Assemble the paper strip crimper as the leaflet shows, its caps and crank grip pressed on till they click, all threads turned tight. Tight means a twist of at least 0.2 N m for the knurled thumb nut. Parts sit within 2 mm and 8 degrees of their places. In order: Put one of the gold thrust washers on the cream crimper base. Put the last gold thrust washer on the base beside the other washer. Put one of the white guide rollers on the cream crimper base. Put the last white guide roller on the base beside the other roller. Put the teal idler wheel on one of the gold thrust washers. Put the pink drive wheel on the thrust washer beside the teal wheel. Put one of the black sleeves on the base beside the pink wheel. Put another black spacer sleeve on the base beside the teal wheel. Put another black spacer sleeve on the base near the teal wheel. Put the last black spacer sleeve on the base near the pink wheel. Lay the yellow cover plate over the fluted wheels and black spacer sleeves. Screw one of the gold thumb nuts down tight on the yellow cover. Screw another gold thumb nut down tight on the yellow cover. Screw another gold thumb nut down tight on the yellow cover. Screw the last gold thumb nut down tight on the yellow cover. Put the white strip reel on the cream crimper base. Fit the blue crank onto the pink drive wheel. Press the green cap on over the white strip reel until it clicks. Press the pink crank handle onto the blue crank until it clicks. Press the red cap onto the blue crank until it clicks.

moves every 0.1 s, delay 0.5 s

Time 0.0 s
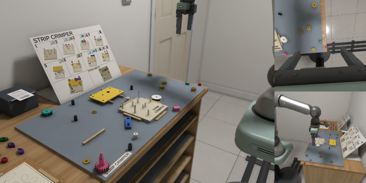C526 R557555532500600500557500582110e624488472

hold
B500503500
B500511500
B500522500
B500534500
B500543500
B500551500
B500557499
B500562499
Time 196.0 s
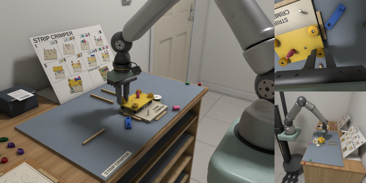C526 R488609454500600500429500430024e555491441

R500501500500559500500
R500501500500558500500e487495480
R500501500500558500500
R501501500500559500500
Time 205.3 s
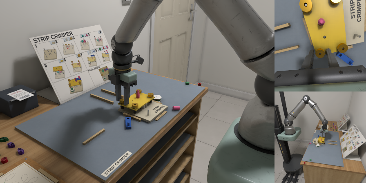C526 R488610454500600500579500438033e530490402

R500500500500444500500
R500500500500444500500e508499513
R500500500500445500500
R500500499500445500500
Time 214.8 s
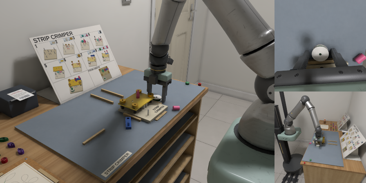C526 R523619479500600500582500443060e540490424

R500493500500500500490
R500485500
R500474500
R500466499500498500500
R498470491500492499500
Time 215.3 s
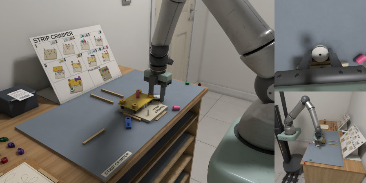C526 R523619479500600500582500443043e540490424

R495479482500485499500
R490490469500477500500
R487498458500470500500
R486502453500467500500
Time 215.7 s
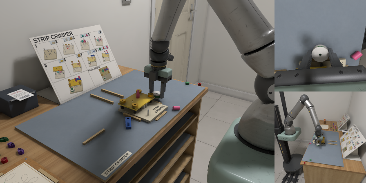C526 R523613479500600501582501442043e543487421

R485504452499467500500
R486505454499468500500
R488507459500471500500
R492508471500479500500
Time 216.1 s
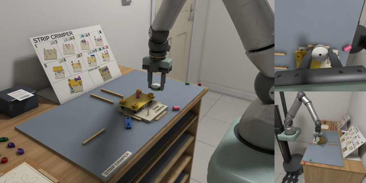C526 R521603471500600501593501462043e549480413

R495509484499487500500
R498506494499493500500
hold
R500500500
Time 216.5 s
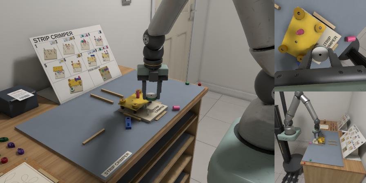C526 R515605450500600500599500512043e552476406

hold
hold
R500501500
R500503500
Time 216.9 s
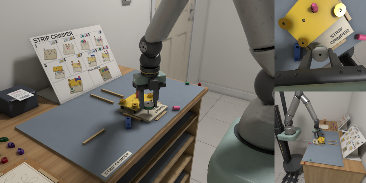C526 R512608442500600500594500535043e552476405

R500504500
R500503500
R500504500
R500505500
R500505500
R500505500500501500500
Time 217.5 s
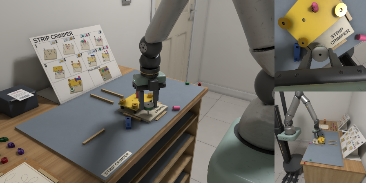C526 R512608442500600500594500535043e551477405

R500505500
R500505500
R500505500
R499505500
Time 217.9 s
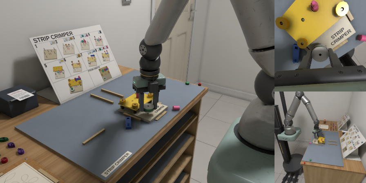C526 R512610442500600500594500535043e550477406

R500505500
R500505500
R500505500
R500504500
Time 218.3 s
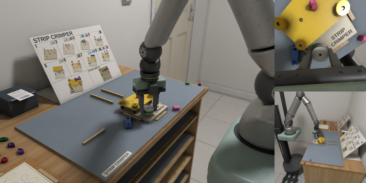C526 R512612442500600500594500534043e548478407

R499503500
hold
hold
R500500500500500500510
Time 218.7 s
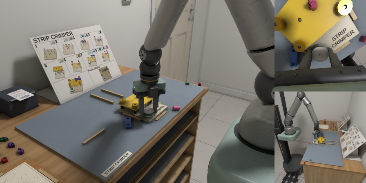C526 R512615442500600500594500534043e547480408

R500500500500500500509
hold
hold
R500499500
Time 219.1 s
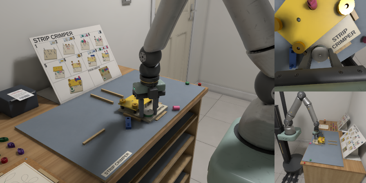C526 R512616442500600500594500534043e546480409

R500493500
R499486500
R497475499500503500500
R494469497500507500477
R486476493500509500500
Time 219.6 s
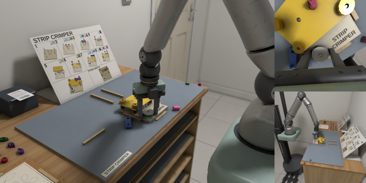C526 R512616442500600500594500534052e546480409

R478488489500509499500
R476499489500508499500
R477507489500508500500
R477514489500508500500
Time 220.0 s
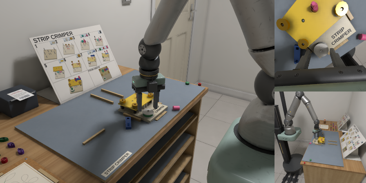C526 R511608441500600500595500531052e550477406

R477516489500508500500
R483514492500507501500
R492511496500504501500
R497506499
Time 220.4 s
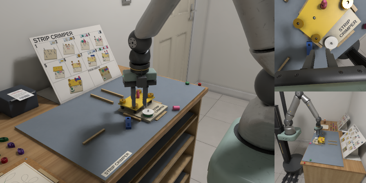C526 R503604437500600500598500518029e550476400

hold
hold
hold
R500505500
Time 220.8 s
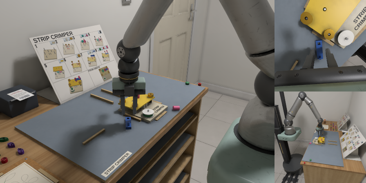C526 R495610433500600500600500507029e541481399

R500510500
R500515501
R500516501500501500500
R500513500
R500508500
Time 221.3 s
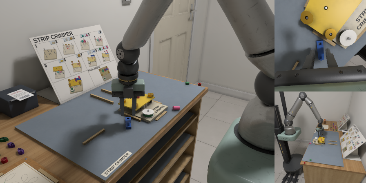C526 R494611433500600500600500506029e540482399

R500504500
R500502500500500500471
R500500500
hold
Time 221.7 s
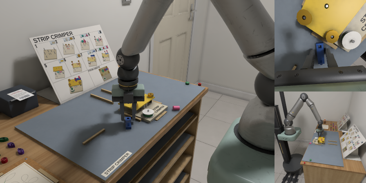C526 R494617433500600500600500506029e536485401

hold
R500499500
R500494500
R500487500e506494492
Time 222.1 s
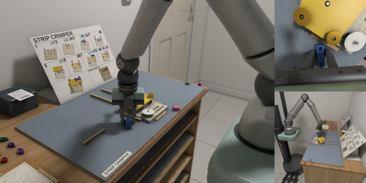C526 R494619433500600500600500506020e535486401

R500478500500498500500
R500472500500493500500
R502473505500479500500
R504477511500465500500
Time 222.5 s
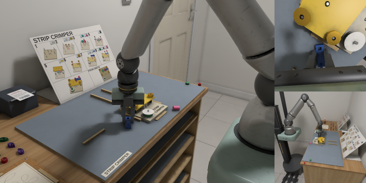C526 R494619433500600500600500505019e535486401

R505483517500459499500
R506487520500458499500
R506491522500458500500
R507492524500458501500
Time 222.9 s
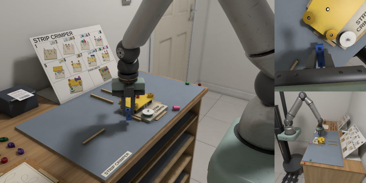C526 R494609433500600500599500515019e540482398

R508494524500458500500
R508495524500458500500
R507496524500458500500
R507496524500458500500
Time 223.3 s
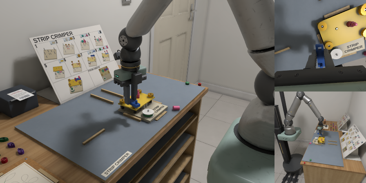C526 R496602441500600500572500570019e547478404

R507496524500458500500
R508496524500458500500
R508498524501458500500
R507500523501459500500
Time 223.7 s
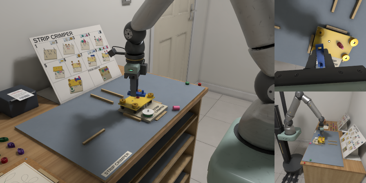C526 R499599452500600500516500599019e552478412

R506504517500466500500
R504506511500476500500
R502504505500487500500
hold
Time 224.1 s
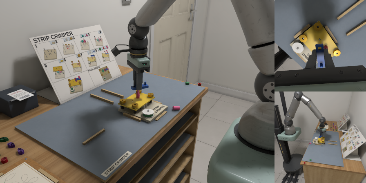C526 R503597463500600500453500588019e556479420

hold
hold
R500501500
R500502501
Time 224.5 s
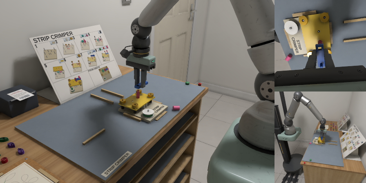C526 R505599469500600500419500559019e559481427

R500503501
R500503501
R500503500
R500504500
R500505500
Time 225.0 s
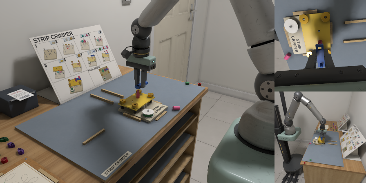C526 R505599469500600500418500558019e559481428

R500504500
R500504500500499500500
R500505500
R500505500
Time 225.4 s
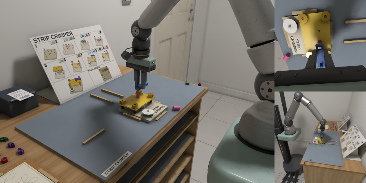C526 R505601469500600500418500558019e558481428

R501504500
R500504500
R500505500
R500504500
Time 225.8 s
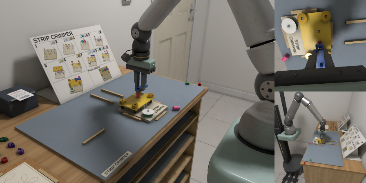C526 R505602470500600500418500557019e557482429

hold
hold
R499500501500494500500
R498500501500487500500
